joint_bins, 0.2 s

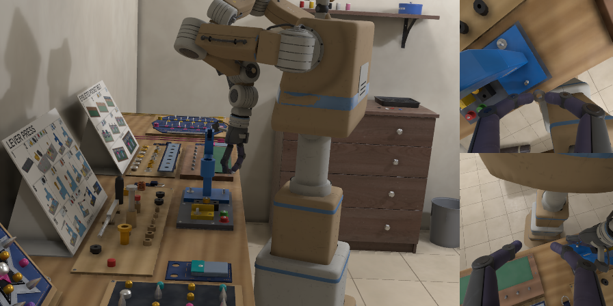R joints 119 1 -111 92 -70 58 89, 256 -81 280, -51 -2 -86, -1 100 -1, 47, tips 0 -33 146, 0 32 146. L joints 95 -7 -118 124 -69 -15 -62, 229 97 81, 10 4 -99, -17 -98 -5, 15, tips 0 20 130, 0 -12 131. Torso joints 602. Base. Camera -293 1686 562, 31 -92 -24, -94 -33 5

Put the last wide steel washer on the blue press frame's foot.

128 128 128 129 128 128 128 97 128 128 128 128 128 128 120 138 118 125 134 117 114 2 128 128 128 128 128 128 128 128 128 128
